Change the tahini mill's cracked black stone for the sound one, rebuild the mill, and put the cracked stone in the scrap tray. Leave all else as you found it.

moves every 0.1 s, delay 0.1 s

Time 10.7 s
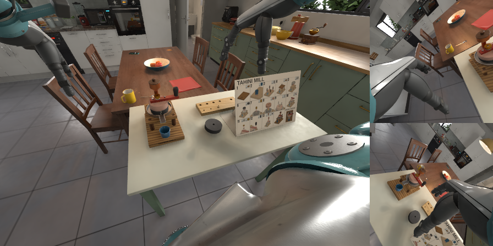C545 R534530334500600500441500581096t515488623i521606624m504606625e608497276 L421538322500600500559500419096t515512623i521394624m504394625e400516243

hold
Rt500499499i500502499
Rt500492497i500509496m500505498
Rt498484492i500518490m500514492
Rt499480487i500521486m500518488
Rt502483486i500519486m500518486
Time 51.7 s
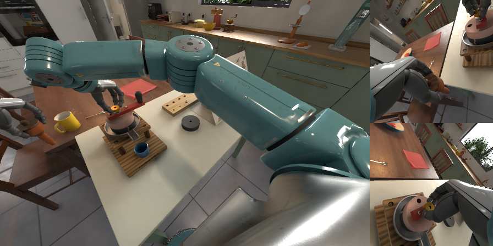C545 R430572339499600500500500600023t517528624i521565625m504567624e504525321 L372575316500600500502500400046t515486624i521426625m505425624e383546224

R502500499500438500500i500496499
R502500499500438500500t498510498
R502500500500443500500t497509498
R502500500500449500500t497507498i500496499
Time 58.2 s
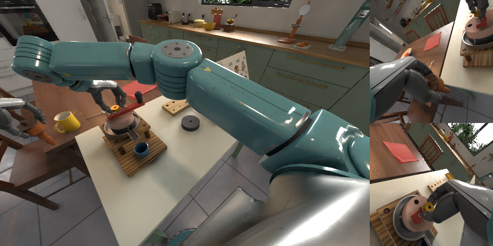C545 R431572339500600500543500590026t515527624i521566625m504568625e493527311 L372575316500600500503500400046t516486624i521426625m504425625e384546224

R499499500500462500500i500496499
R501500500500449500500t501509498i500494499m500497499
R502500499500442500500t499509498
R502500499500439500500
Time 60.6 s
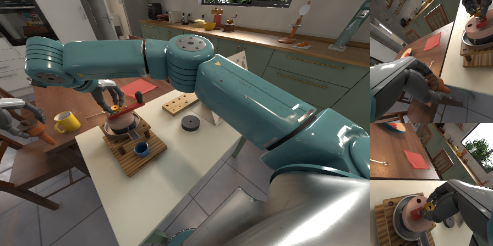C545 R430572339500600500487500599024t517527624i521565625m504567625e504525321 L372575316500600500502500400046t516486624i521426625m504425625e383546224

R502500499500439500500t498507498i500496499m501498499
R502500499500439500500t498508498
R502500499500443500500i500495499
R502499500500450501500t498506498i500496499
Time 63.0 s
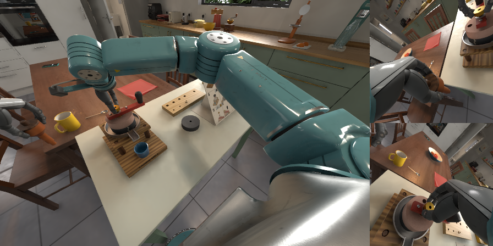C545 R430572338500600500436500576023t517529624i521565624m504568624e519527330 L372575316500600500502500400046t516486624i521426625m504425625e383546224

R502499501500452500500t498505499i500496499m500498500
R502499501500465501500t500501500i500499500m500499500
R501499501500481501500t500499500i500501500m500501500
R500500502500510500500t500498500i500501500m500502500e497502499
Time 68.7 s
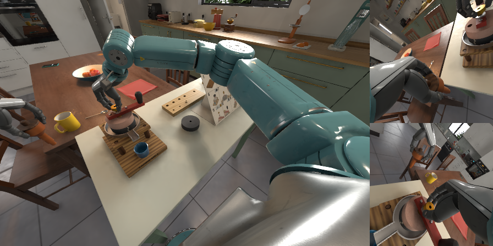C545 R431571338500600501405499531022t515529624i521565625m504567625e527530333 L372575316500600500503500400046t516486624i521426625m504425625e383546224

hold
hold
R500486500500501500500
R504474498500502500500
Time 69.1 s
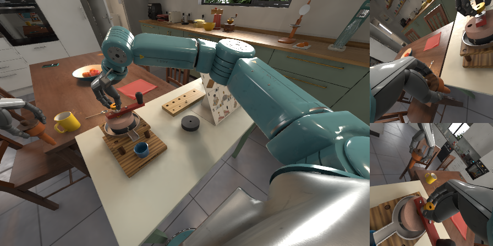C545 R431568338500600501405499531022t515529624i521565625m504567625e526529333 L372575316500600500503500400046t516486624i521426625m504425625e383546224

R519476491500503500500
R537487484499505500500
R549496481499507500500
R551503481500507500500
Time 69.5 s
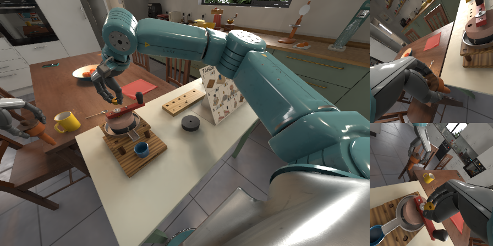C545 R444561333499600500407499538022t515529624i521565625m504567625e538526335 L372575316500600500502500400046t516486624i521426625m504425625e383546224

R549515487500507500500
R546526494499507499500
R539537504499507499500
R531544511500507499500
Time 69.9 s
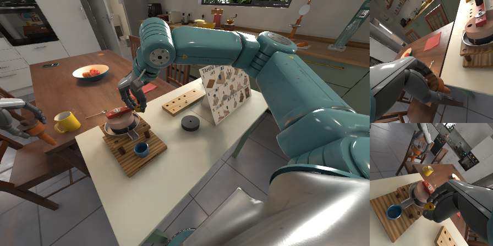C545 R463571331499600501412499547022t515529624i521565625m504567625e556530335 L371575316500600500502500400046t516486624i521426625m504425625e383546224

R525547515500507499500
R523547516500506500500
R523548517500506500500
R523548516500506500500e520518494
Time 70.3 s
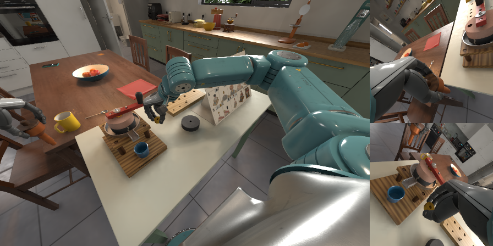C545 R473591337500600501417499555022t515529624i521565625m504567625e567540334 L371575316500600500503500400046t516486624i521426625m504425625e383546224

R522547516500506500500e518516494
R521546516500506500500e515516494
R517540513500505500500
R512532509500503500500
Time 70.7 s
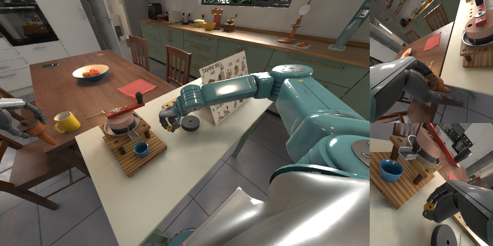C545 R481609343500600500421499562022t515529624i521565625m504567625e573547331 L372575316500600500503500400046t516486624i521426625m504425625e383546224

R506526503
R502522501500501500500t500510497i500494498m501495498
R499513500t500503499i500498499m500498499
Rt500499500i500501500m500501500
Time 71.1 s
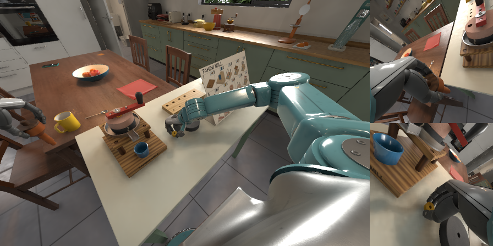C545 R483619345499600500422499563023t514527624i521564625m504566624e573551331 L371575316500600500503500400046t516486624i521426625m504425625e383546224

Rm500502501
Rt500499500i500503501m500503501
Rt500498500i500503500m500503500
Rt500494500i500507500m500506500
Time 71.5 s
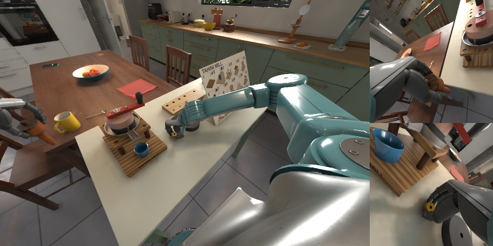C545 R483620345500600500423499563027t514526624i521567625m504569625e573551331 L372575316500600500503500400046t516486624i521426625m504425625e383546224

hold
Rt501495500i500505500m500503500
hold
hold
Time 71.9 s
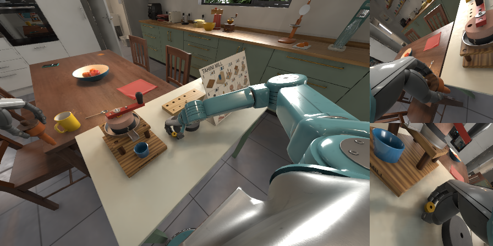C545 R483620345500600500423499563039t515520624i521574625m504574625e573551331 L372575316500600500503500400046t516486624i521426625m504425625e383546224

hold
hold
R500486500
R498472499t500498500i500502500m500502500
R490460497500501500500
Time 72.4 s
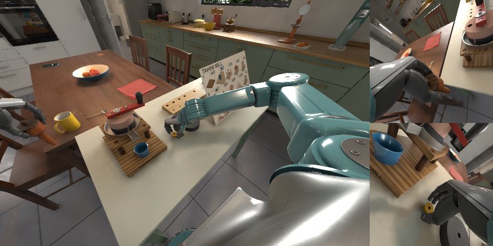C545 R483612345499600501423499563040t515519624i521575625m504575625e574549331 L371575316500600500503500400046t516486624i521426625m504425625e383546224

R482454494499501501500
R476451492499501501500e481480508
R475452491499502501500e476478508
R474452491
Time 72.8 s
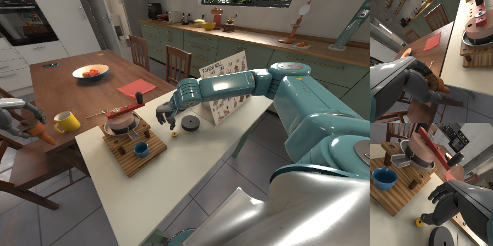C545 R474594341498600499424499565042t515518624i521576625m504576625e567541334 L372575316500600500503500400046t516486624i521426625m504425625e383546224

R474452492499502501500
R474452492499502501500
R474452492499502501500
R474451491499501501500
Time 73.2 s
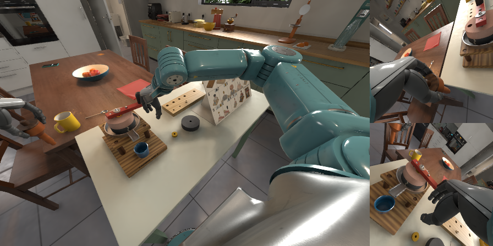C545 R462571337497600498426499567043t515518624i521576625m504576625e555532336 L372575316500600500503500400046t516486624i521426625m504425625e383546224

R474452492499501501500
R471457498499502501500
R469465506498503501500
R470487521
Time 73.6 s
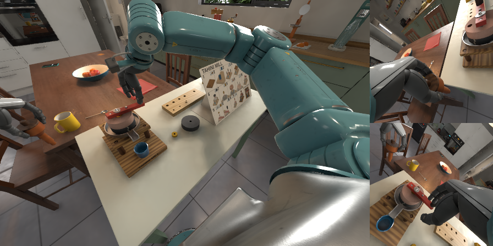C545 R451555337496600496428500569043t515518624i521576625m504576625e542523335 L372575316500600500503500400046t516486624i521426625m504425625e383546224

R474510533499502501500
R481523532
R488525524500501502500 Lt501472494m500511496
R494524512
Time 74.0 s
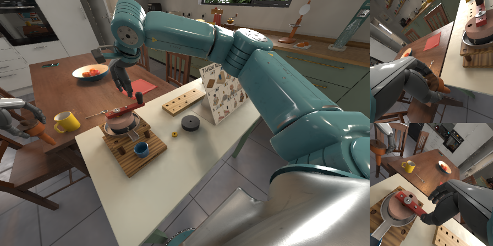C545 R442561348495600494429500570043t515518624i521576625m504576625e535527334 L372575316500600500503500400046t515486624i521426625m504425625e383546224

R498522505
R500514501
hold
hold
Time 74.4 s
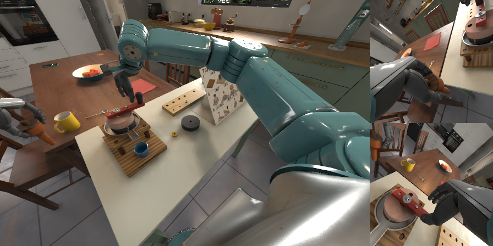C545 R442567350494600495429499571043t515518624i521576625m504576625e535530335 L372575316500600500503500400046t515486624i521426625m504425624e383546224

hold
hold
R501511500499500501500e503503501
R502522499498501501500t500503500i500497500m500498500e506506501
R502526499t500508500i500492500m500492500e505512502
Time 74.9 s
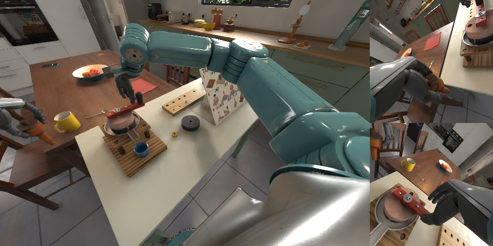C545 R442572350493600493430500571042t515519624i521575625m504576625e536532335 L371575316500600500503500400046t515486624i521426625m504425624e383546224

R501522499t500512500i500488500m500488500e503510501
R501515500t500511500i500488500m500488500e502507501
Rt500508500i500495500m500495500
Rt500498500i500499500m501500500
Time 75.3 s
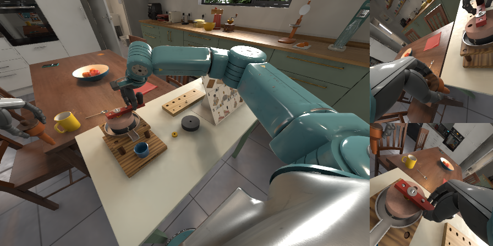C545 R442578349493599493430500571021t515529625i521565626m504565626e537534336 L372575316500600500503500400046t515486624i521426625m504425624e383546224

R500500500t501507498i500494498m500498499
Rt502516494i499487495m500494497
Rt502524492i499483494m500491497
Rt502523492
R500499500501500500500t502523492i499483495
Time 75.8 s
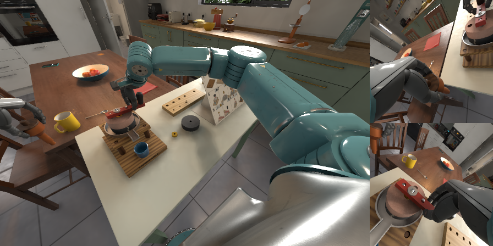C545 R442578349493599493430500571018t515530624i521563625m504563625e537534336 L372575316500600500503500400046t515486624i521426625m504425624e383546224

R499498500502500499500
R499497500502500497500
R499497499503500497500i500484494
R499497499503500497500
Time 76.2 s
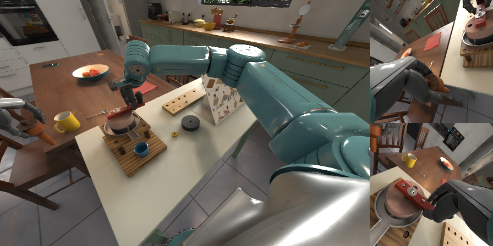C545 R442577349496600496430500571018t515530624i521563626m504563625e535533335 L372575316500600500503500400046t515486624i521426625m504425624e383546224

R499497499503500497500
R499495499502500497500
R500491499502500498500
R500485500 Lt501473494m500510497
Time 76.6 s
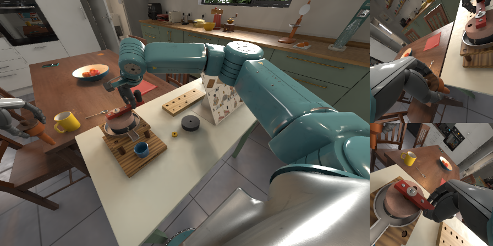C545 R442575349500600500430500571018t515530624i522563625m504563625e533531335 L372575316500600500503500400046t515486624i521426625m504425624e383546224

R500480500
R501475499500499499500
R503467499500498500500
R515471496500496500500
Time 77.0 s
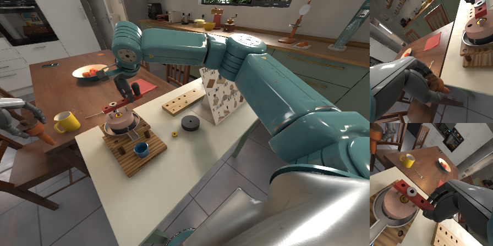C545 R442565349500600500429500570018t515530624i522563625m504563625e533526334 L372575316500600500503500400046t515486624i521426625m503425624e383546224

R534484493500495500500
R546500490500495500500
R549511489499495500500
R546520489499494500500
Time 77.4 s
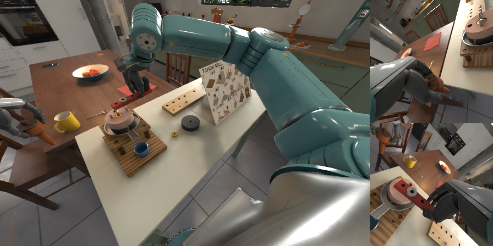C545 R459563345500600500424499565018t515530624i522563625m504563625e550527335 L372575316500600500502500400046t515486624i521426625m503425624e383546224

R542528490500494499500
R539533491500494499500
R538535491499495500500
R538536492499495500500
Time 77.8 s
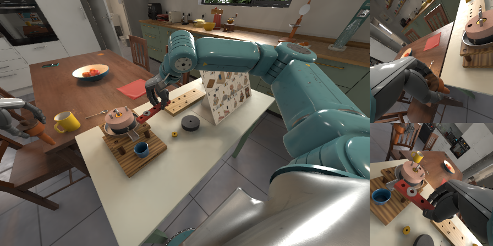C545 R476575342500600501419499558018t515530624i522563625m504563625e569534333 L372575316500600500502500400046t515486624i521426625m503425624e383546224

R538536491499494499500
R537535491500494499500
R537535492500495500500
R537535492499495500500
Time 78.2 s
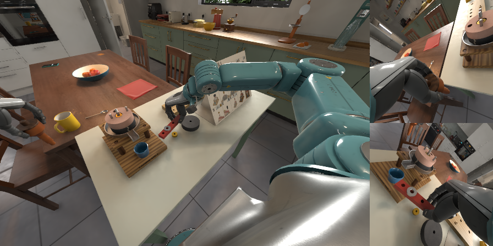C545 R492591338500600501414500552018t515530624i522563625m504563625e586541326 L372575316500600500502500400046t515486624i521426625m503425624e383546224

R537535491499495500500
R537535491500495500500
R537534491500494500500
R532530493500495499500
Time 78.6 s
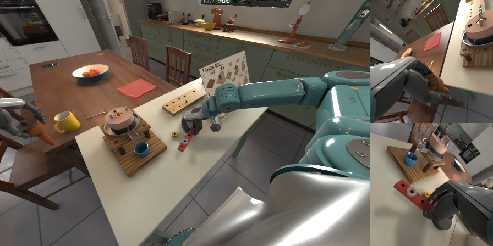C545 R508606334500600500410500545018t515530624i522563625m504563625e601543315 L372575316500600500502500400046t515486624i521426625m503425624e383546224

R525524494500497499500
R516515496500498500500
R507506499
hold
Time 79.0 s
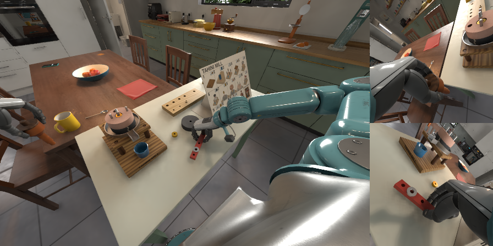C545 R515613333500600500409500541018t515530624i522563625m504563625e605542310 L372575316500600500503500400046t515486624i521426625m503425624e383546224

hold
R500499500
hold
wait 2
R499508500
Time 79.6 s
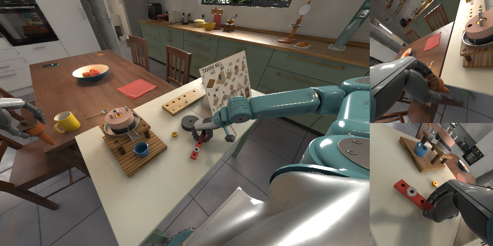C545 R515613333500600500409500541018t515530624i522563625m504563625e605542310 L372575316500600500503500400046t515486624i521426625m503425624e383546224

R499515500500500501500
R499517500
R499513500t503518494i499488496m500494498
R500507500t501506499i500496499m500498500
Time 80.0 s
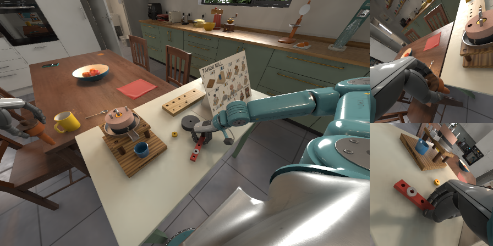C545 R515619333499600500409499541018t515530624i522563625m504563625e604544311 L372575316500600500503500400046t515486624i521426625m503425624e383546224

R500501500t500499500i500501500m500501500
Rt500499500i500501500
Rt500499500i500502500m500502500
Rt500498500i500502500m500503500 Lt500472494
Rt500495500i500507500m500506500
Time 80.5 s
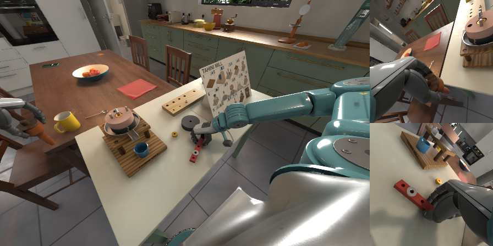C545 R515619333499600500409499541024t515527624i522565626m504566625e604544312 L372575316500600500503500400046t515486624i521426625m503425624e383546224

Rt500489500i500511500m500510500
Rt500492500
hold
Lt503473495
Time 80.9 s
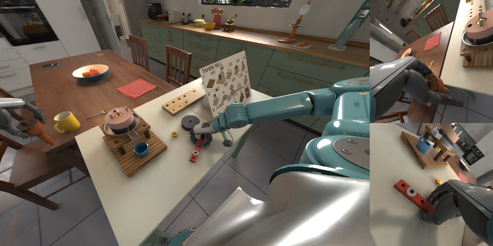C545 R515619333499600500409499541042t515518624i522576626m504575625e604544312 L372575316500600500503500400046t513486624i521426625m503424624e383546224

R500499500i499500500
R500488500
R500473500
R499459500
